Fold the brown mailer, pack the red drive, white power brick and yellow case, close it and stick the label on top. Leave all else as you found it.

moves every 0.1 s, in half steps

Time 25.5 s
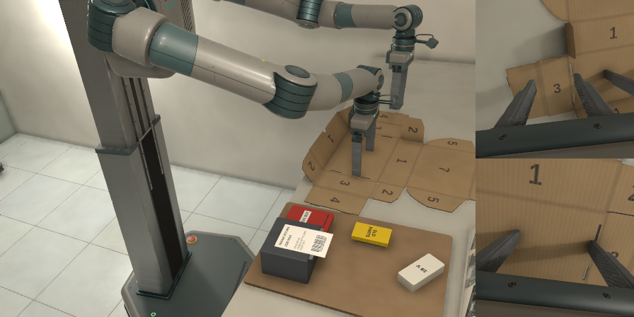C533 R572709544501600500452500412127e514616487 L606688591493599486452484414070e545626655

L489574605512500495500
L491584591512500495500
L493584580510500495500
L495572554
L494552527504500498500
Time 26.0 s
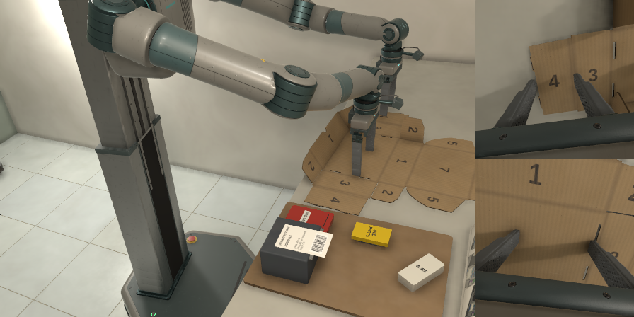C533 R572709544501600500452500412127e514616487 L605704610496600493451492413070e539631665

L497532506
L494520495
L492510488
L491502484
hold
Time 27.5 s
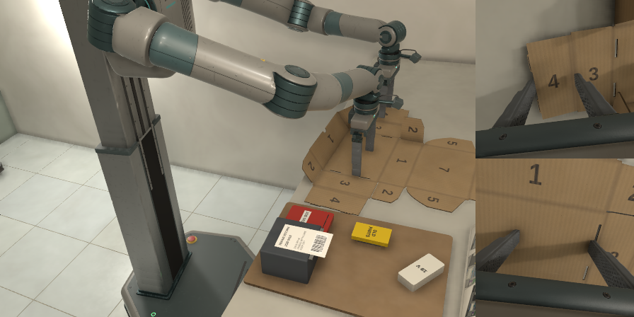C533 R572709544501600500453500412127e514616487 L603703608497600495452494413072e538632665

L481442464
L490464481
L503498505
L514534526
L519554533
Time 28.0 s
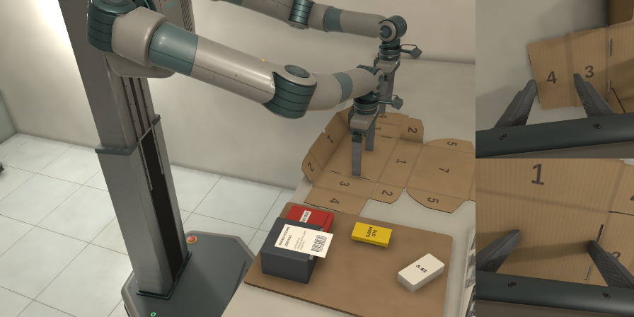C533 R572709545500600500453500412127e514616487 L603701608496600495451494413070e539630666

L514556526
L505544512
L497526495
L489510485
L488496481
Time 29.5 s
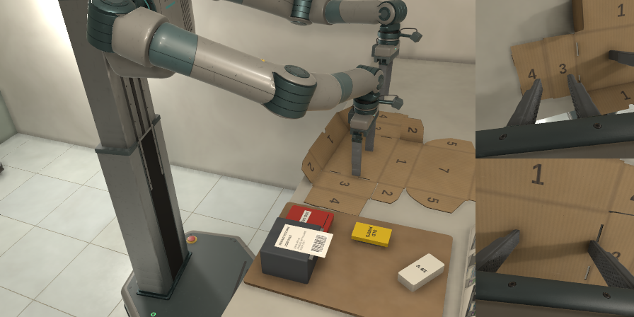C533 R572709545500600500453500412127e514616487 L597683597492599485452483414047e541627666

L460430427486500509483
L457446425489500506500
L456462418493502505490
L452480412
L452494412
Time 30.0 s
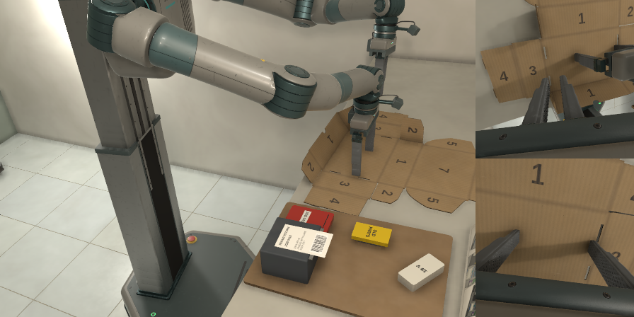C533 R572709545501600500453500412127e514616487 L588674582488597480452476415020e543626661

L464502435499500501500
L479502463
hold
hold
hold
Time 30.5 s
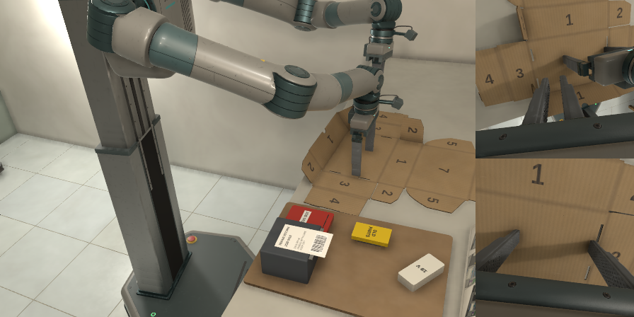C533 R572709545501600500453500412127e514616487 L585675576488597479452476415020e543628656

L524506545505500497510
L548516591510500495534
L565526625512500492500
L565536628512500492515
L558550616512500492500
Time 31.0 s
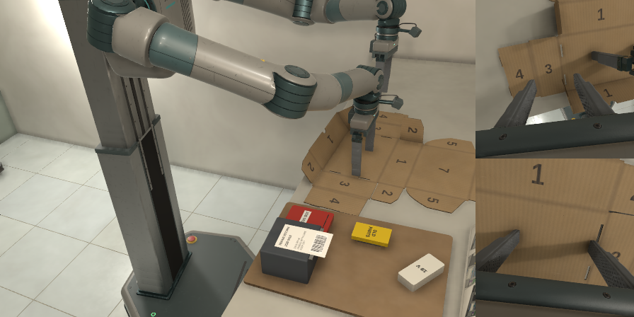C533 R572709545501600500453500412127e514616487 L595679594492599485452483414070e542626663

L547566595512498492500
L537584573511500494500
L529598555511500494500
L524606545510500495500
L519606539508500494500e491524486
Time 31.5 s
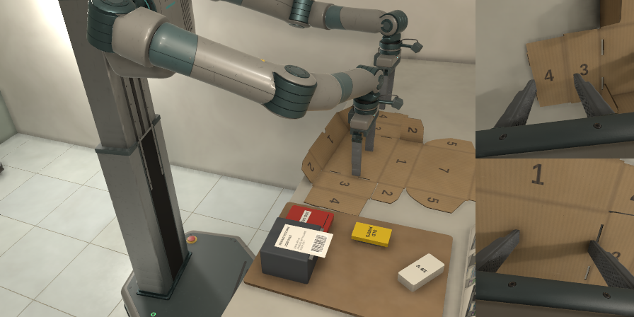C533 R572709545500600500453500412127e514616487 L603698608495600492451490413070e539629666

L511586526
L503560511
L500536500
L497520495501500499500
L494508489
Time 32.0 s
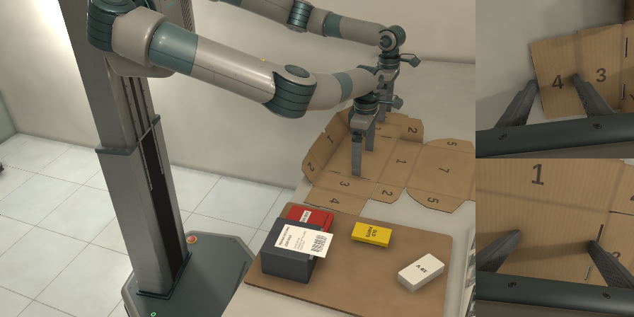C533 R572709545501600500453500412127e514616487 L604709610497600494451493413070e538632665

L491502484
hold
hold
hold
L494498492
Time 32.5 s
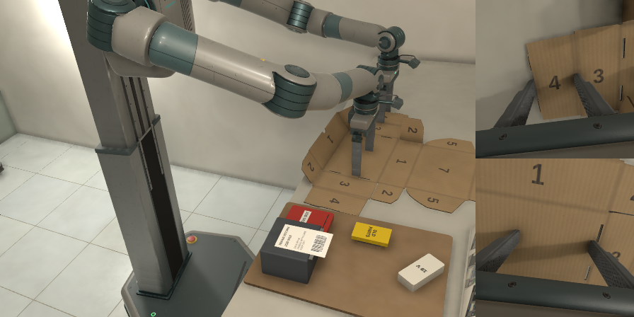C533 R572709545501600500453500412127e514616487 L603709609497600495451494413071e538633664

L494494489
L494486489
L494476489
L492464485
L490454481
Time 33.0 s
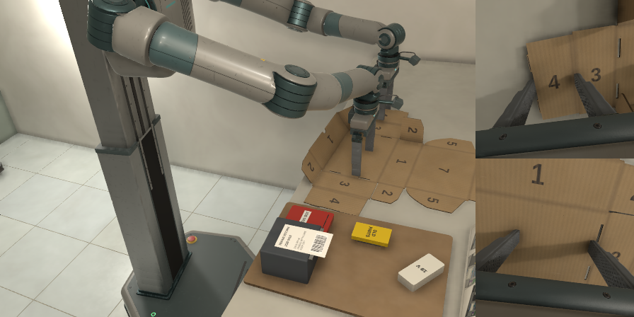C533 R572709545500600500453500412127e514616487 L603705608498600495451495413072e538632665

L484442470
L481440464
L489464479
L500500503
L513536525
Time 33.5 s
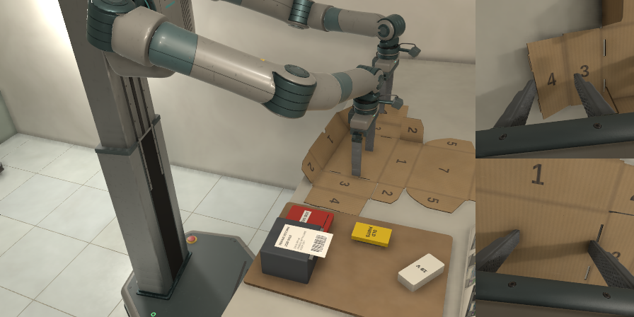C533 R572709545501600500453500412127e514616487 L602699606498600495451494413071e539629666

L518556534
L513556525
L505544512
L495526493
L491510484
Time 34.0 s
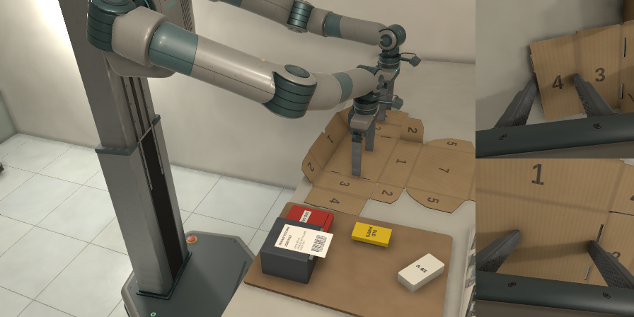C533 R572709545500600500453500412127e514616487 L604708609497600494451493413070e538632665

L490496481
L491484484
L492470485
L489458482499500501500
L487442478495500503500
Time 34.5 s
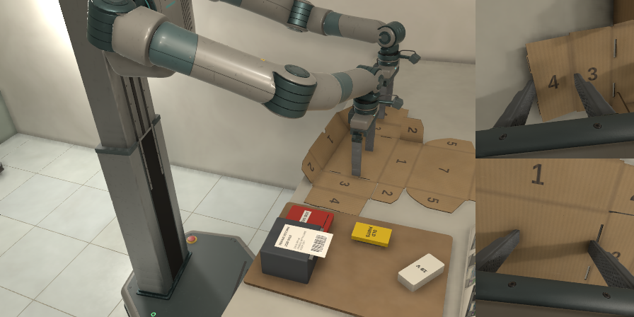C533 R572709545500600500453500412127e514616487 L602703607497600494451494413071e538632665

L484430473493500505500
L479418463489500506500
L475410453488500508493
L468408442485500508500e515476498
L464410435485500508477
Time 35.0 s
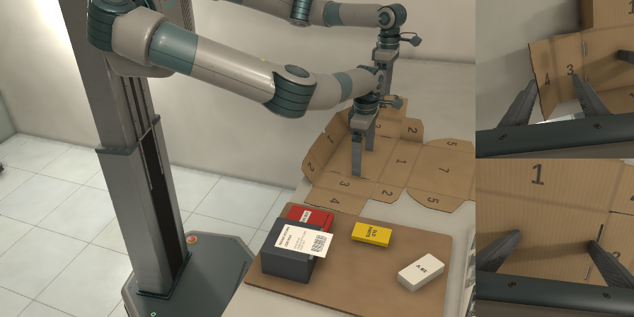C533 R572709545500600500453500412127e514616487 L598687600493599487452486413052e540628666

L462418429485500508500
L462428426485502508483
L457446422488502508500
L456462418490500505490
L452480412
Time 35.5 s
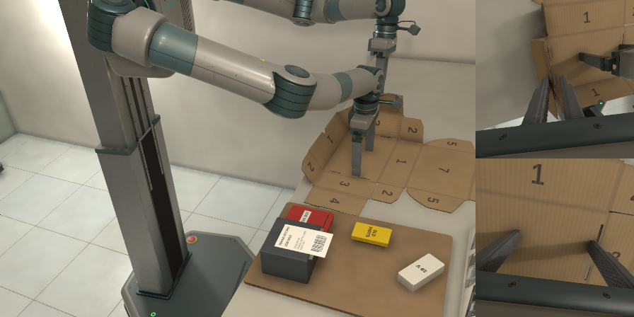C533 R572709545500600500453500412127e514616487 L590675585489597479453476415020e542626662

L452494412
L464502433
hold
hold
hold
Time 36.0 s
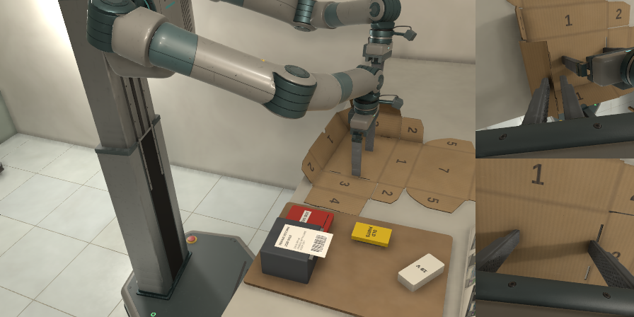C533 R572709545500600500453500412127e514616487 L584675575489597479453476415020e543629656

hold
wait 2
R496516504 L500500503
R499516513500498500500 L502500507
R504516520500496500500 L502500510
R506516527 L503500511
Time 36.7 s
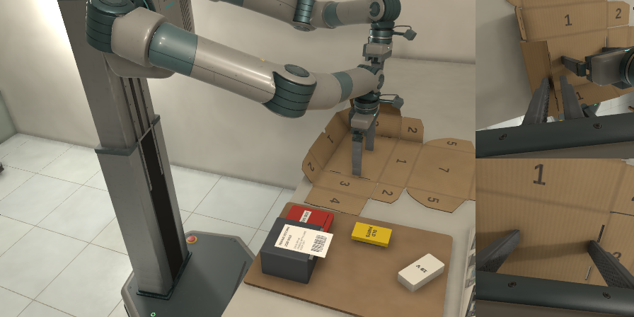C533 R572709546500600500453500411127e514616488 L584675575489597479453476415020e543628657

R507516528500496500500 L505500515500498500500
R507516528500496500500 L505500515
R507516528500496500500 L504500514
R506516527500496500500 L505500512500498500500
R501516517 L505500512
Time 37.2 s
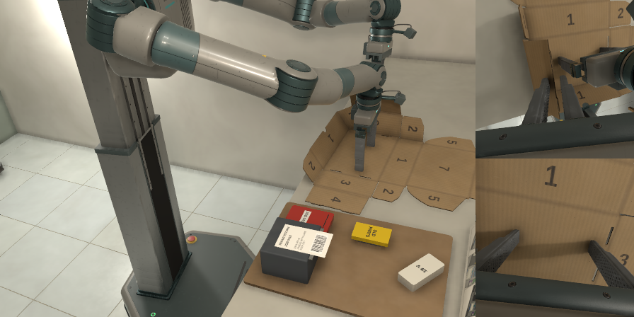C533 R575709551500600500455500411127e516616494 L586675578489597479454476415020e542628658

R497516506 L503500511
L502500507
R493516496
hold
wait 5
L498470493503500500500
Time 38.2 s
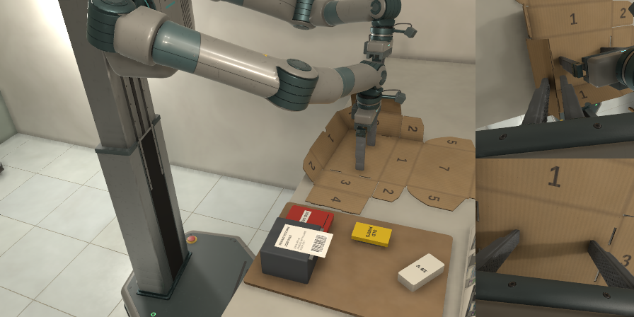C533 R575709551500600500456500410127e516616495 L586675580489597479454476414020e542628660

R491510495 L501442493504502498510
R490482494 L514432515508502497500e524452500
R482450487499500499489 L523446537511502494520e525438517
R457420470498500496500 L515484516515500492500e520456502
R429402450497502492460 L496518475515500492531e515484468
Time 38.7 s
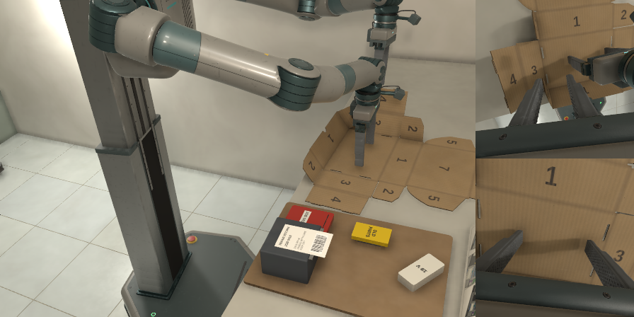C533 R573703550501600499455500410116e516613490 L590666583491598484453482414044e546620661

R395404428495504488465 L481548435515500492500
R373410411494506486460 L477564415515500492534
R356424415491506484465 L477580418512500492500
R346438429489504482470 L477594426512500492514
R333462461489504479500 L480610444511500494500
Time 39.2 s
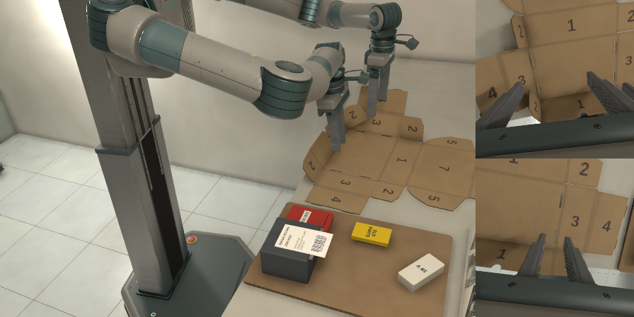C533 R549686535512599494453501412022e508603463 L586679569496600494452493412117e547624647

R328482489487502478485 L480624456508502494508
R346510507489502479500 L484630467507500495500
R376532516489502482495 L487630475505500494503
R426560514492500485500 L492610485504500496500
R474582509494500489500 L494586492
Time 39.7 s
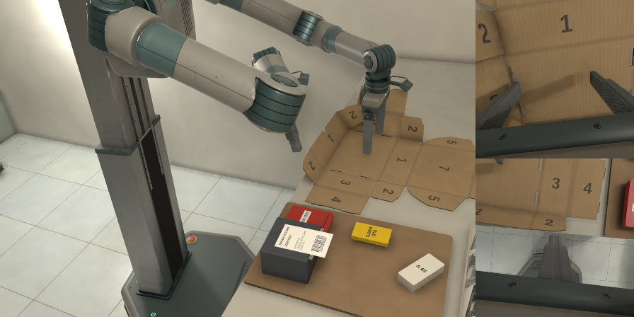C533 R523687535525596487452501412000e504610462 L583702562499600499452499412128e542635637

R510598504495500493500 L497552497
R533606500497500495500
R531584498498500496500
R522550496
R510520498 L497520500
